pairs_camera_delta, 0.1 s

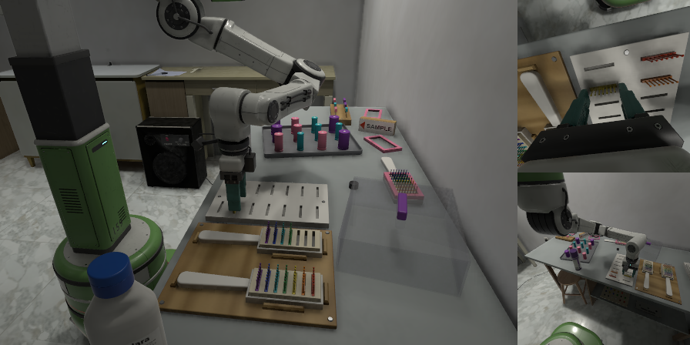R -51 62 833, 3 90 44, 15 -44 88, 54. Base. Camera 1314, -3 -89 -45

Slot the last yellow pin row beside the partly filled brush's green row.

position x=+0 y=+1 z=+0 grip=-15
